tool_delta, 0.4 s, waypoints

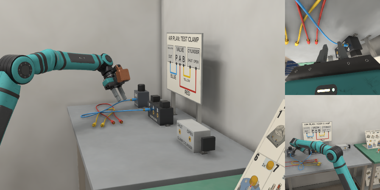R -118 361 1763, 44 82 -37, 66 -1 75, 32. Camera 461, 0 19 98, 100 2 0

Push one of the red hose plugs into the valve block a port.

R464414561537502550500
